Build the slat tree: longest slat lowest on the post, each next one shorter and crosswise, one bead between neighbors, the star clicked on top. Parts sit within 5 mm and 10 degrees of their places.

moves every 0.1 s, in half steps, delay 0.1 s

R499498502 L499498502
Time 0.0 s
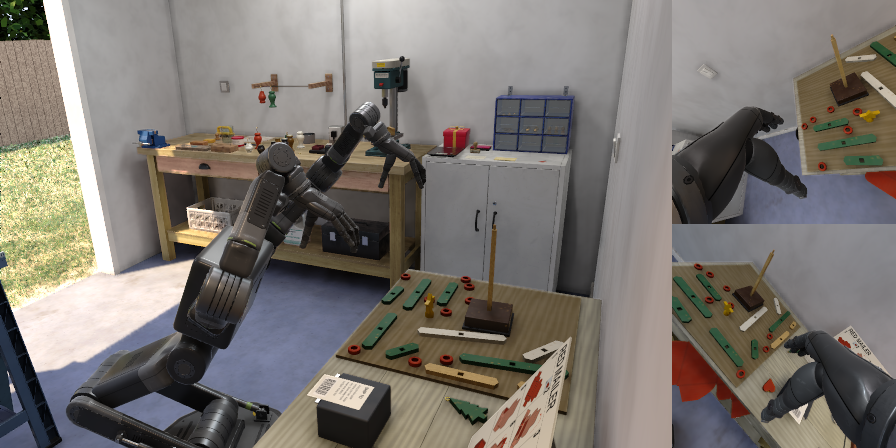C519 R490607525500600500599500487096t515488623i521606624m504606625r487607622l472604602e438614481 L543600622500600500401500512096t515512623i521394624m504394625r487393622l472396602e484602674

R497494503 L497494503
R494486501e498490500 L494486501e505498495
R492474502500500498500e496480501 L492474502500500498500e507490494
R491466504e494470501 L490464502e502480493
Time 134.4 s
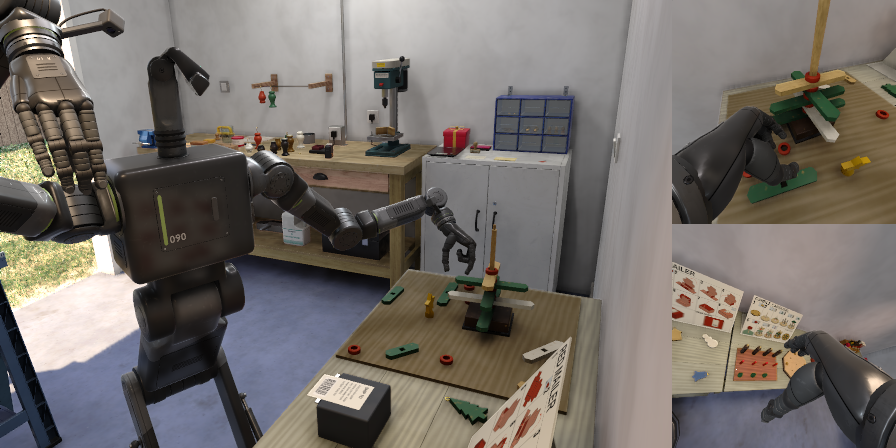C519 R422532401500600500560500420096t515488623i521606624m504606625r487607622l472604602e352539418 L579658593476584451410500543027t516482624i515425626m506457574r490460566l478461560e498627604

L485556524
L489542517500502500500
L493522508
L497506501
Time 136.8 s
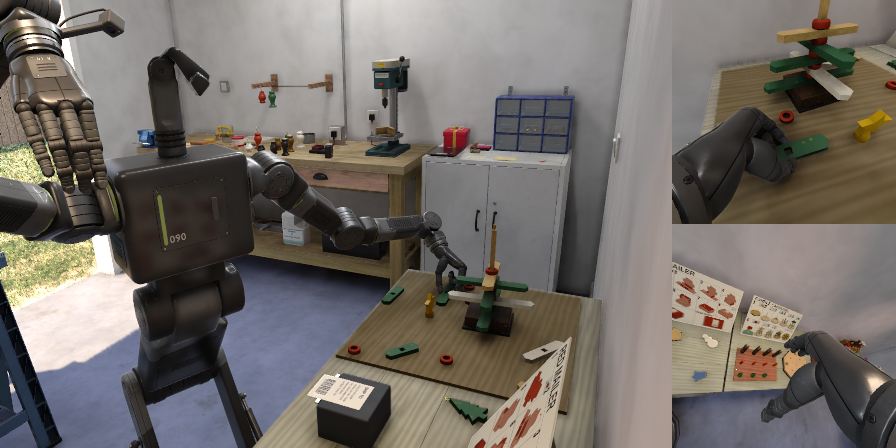C519 R422532401500600500560500420096t515488623i521606624m504606625r487607622l472604602e352539418 L576677599475583450411500545013t515475624i515437625m506457572r490460564l479460558e500626603

L500476500m500500497r500500497l501500498
L499468497500498500500m500500497l500500498
L500464494500490500500t502482495m500500497r500500497l500500498
L497464490500480500500
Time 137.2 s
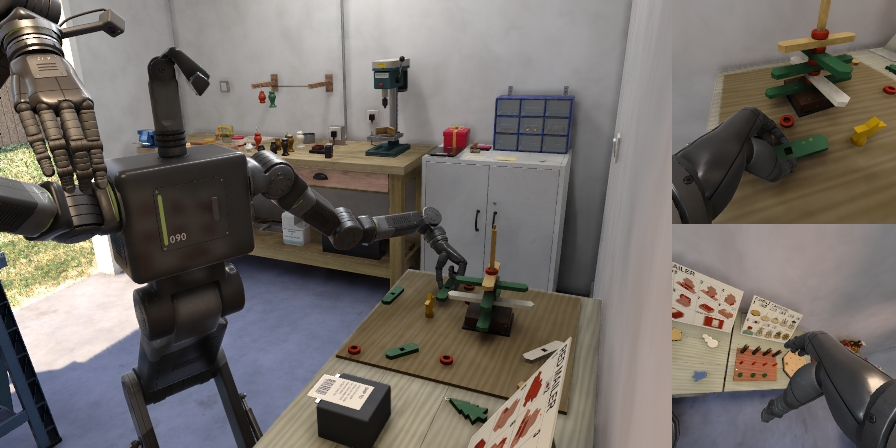C519 R422532401500600500560500420096t515488623i521606624m504606625r487607622l472604602e352539418 L576671599476583449409500542013t515475624i515438626m507456568r490460560l479460555e497628604

L496464488500470500500m500500497r500499497l500499498
L497464486500464500500
L500462483498462499500m500500497r500499498l500499498
L502460482497462501500
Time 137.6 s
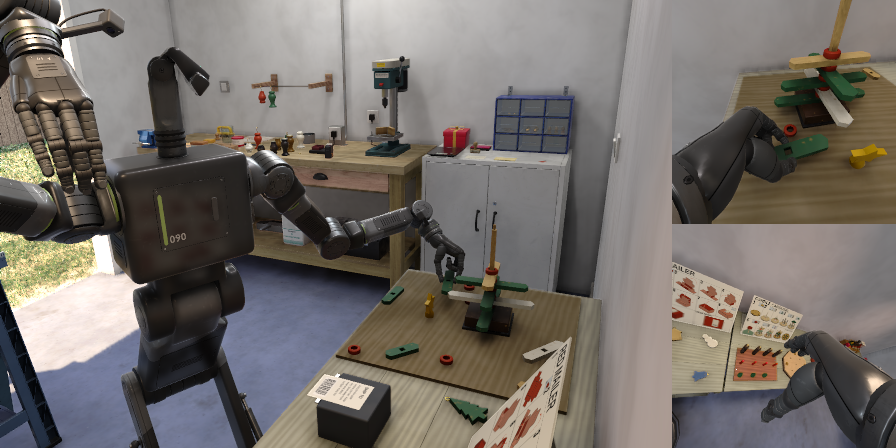C519 R422532401500600500560500420096t515488623i521606624m504606625r487607622l472604602e352539418 L576664596489583445402500519013t515474624i515437626m507456565r490459558l478459553e487635602

L505460481497462501500
L506458479496460500500m500499499r500499499l500499499
L508454477496460499500
L511450476496460499500
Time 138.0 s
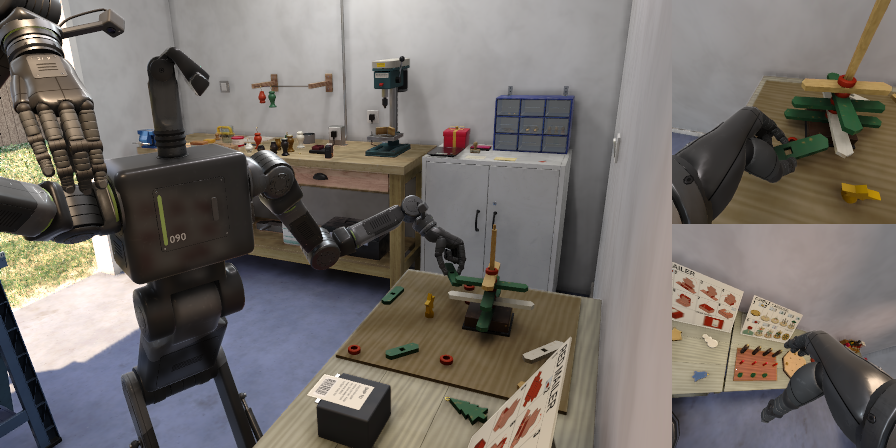C519 R422532401500600500560500420096t515488623i521606624m504606625r487607622l472604602e352539418 L577657593503582442400500495013t515474624i515437626m507456563r490459557l478458552e482640599

L513446475496460499500r500498499
L516442474496460500500
L519438473494462500500
L519432471494460498500
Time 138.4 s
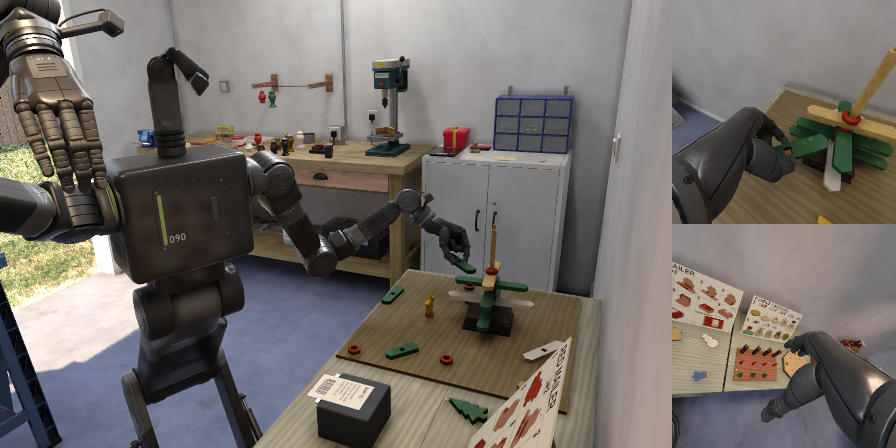C519 R422532401500600500560500420096t515488623i521606624m504606625r487607622l472604602e352539418 L581646588520580443406500467013t515474624i515437626m507455563r490457556l478458551e480643594

L520428469496460499500
L522420470498460499500
L522416470498462499500
L521414467499462497500
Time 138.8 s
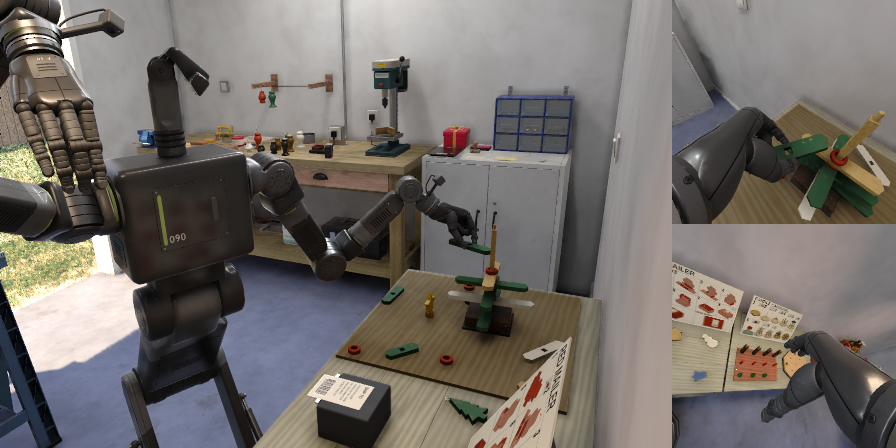C519 R422532400500600500560500420096t515488623i521606624m504606625r487607622l472604602e352539418 L586630583536578449419500441013t515474624i515437626m507455563r490457556l478458551e486643588

L518414464498462499500
L516416463500464500500
L513420460502466501500
L512428455503470503500
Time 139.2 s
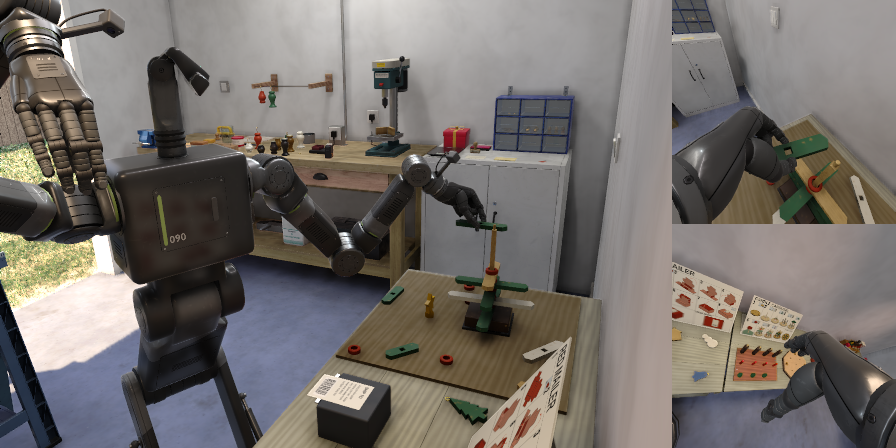C519 R422532400500600500560500420096t515488623i521606624m504606625r487607622l472604602e352539418 L590613576549578461437500422013t515474624i515437626m507455563r490457556l478458551e500638583

L510440450502474505500e562450487
L508458450502478505500e552456487
L506482449502482505500
L506498449502486505500
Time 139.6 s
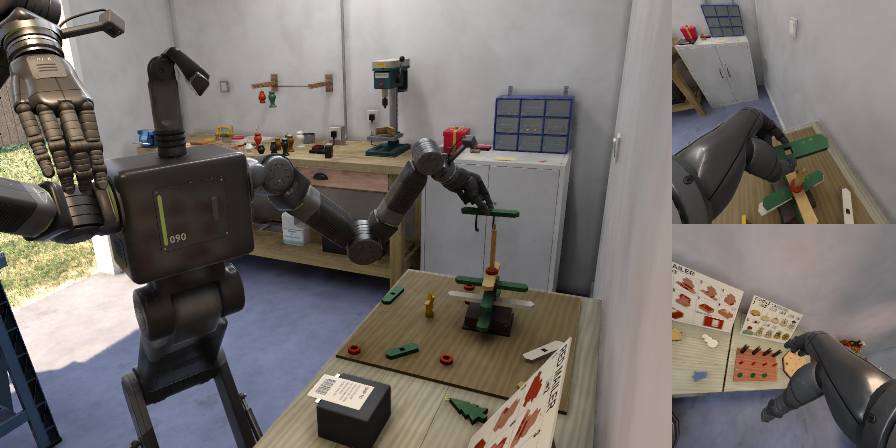C519 R422532400500600500560500420096t515488623i521606624m504606625r487607622l472604602e352539418 L593603567553580472453500412013t515474624i515437626m507455563r490457556l478458551e512628580

L505512457504488508500
L502518467502490505500
L501512481501496503500
L498504493
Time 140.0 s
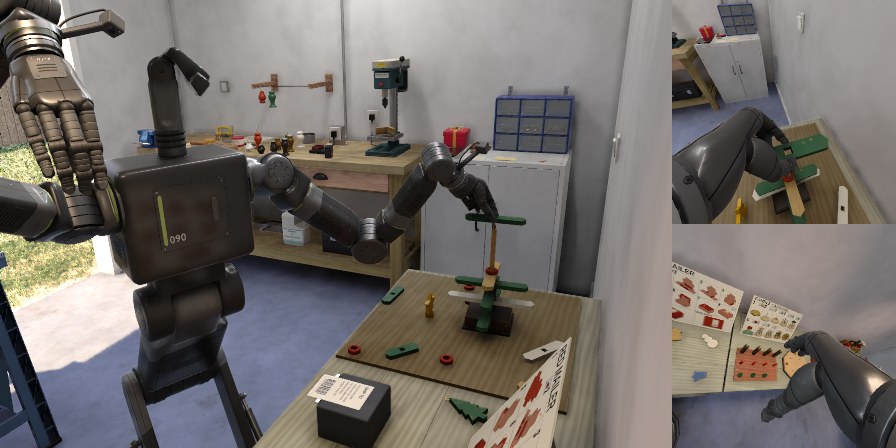C519 R422532400500600500560500420096t515488623i521606624m504606625r487607622l472604602e352539418 L594606559552583478461500408013t515474624i515437626m507455563r490457556l478458551e516626575

hold
L497498501500500500500
hold
L497500501500498500500
L499502504500496500500
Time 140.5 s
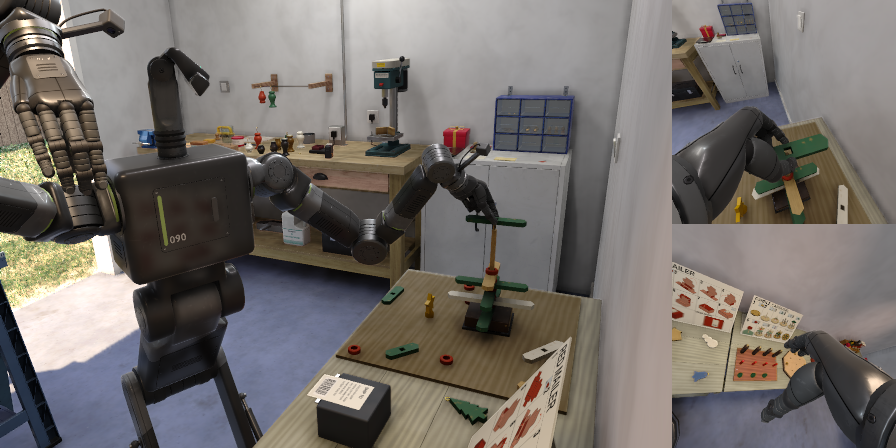C519 R422532400500600500560500420096t515488623i521606624m504606625r487607622l472604602e352539418 L594606559552583478461500408013t515474624i515437626m507455563r490457556l478458551e516626575

L499506504
L497508501
L498508499
L498508499
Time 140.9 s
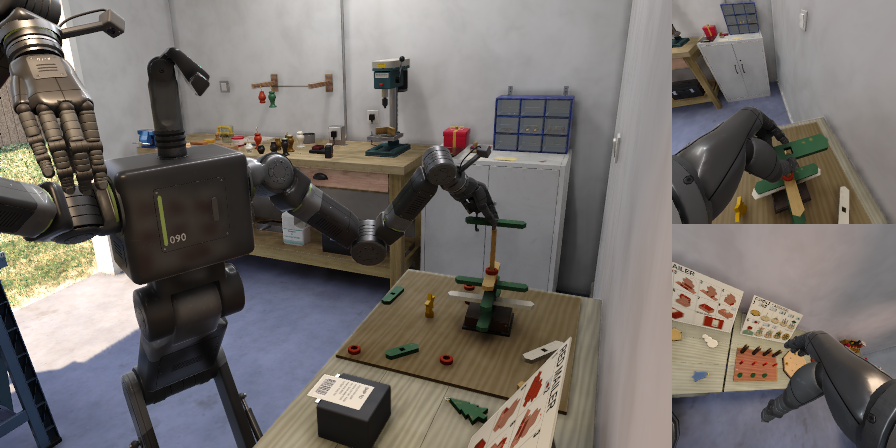C519 R422532400500600500560500420096t515488623i521606624m504606625r487607622l472604602e352539418 L594608559552583479462500407013t515474624i515437626m507455563r490457556l478458551e515627575

L498508499
L498510499
L498508499
L498508499
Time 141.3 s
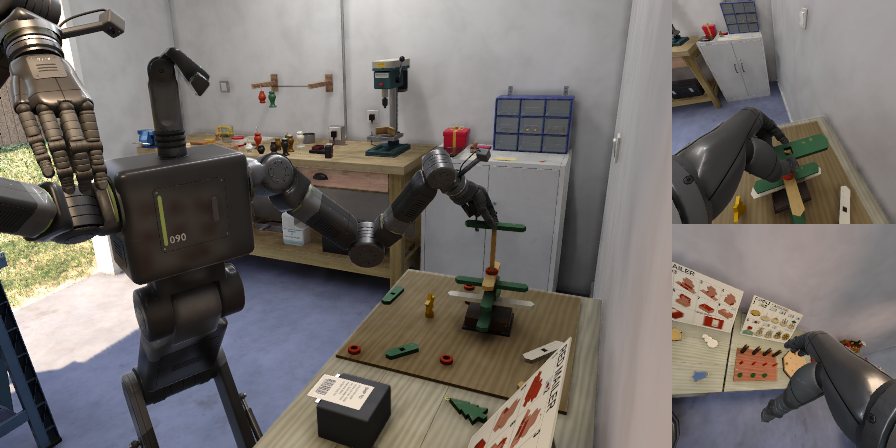C519 R422532400500600500560500420096t515488623i521606624m504606625r487607622l472604602e352539418 L594610559552583479462500407013t515474624i515437626m507455563r490457556l478458551e514628575

L498508499
L498508499t503482495i503517494
L498504499
L498500499
